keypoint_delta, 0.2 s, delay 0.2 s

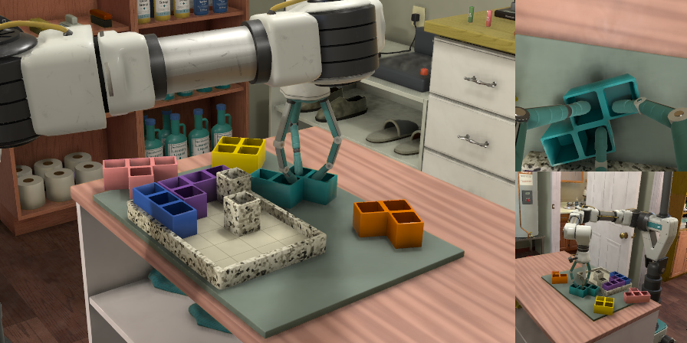R 82 548 1293, 0 100 0, 23 0 -97, 31, tips 0 -22 199, 20 11 199, -19 11 200. Camera 605, 0 39 92, 100 0 0

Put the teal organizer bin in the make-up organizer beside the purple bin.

R501509496503500486496500514t500507500i493496500m507497500
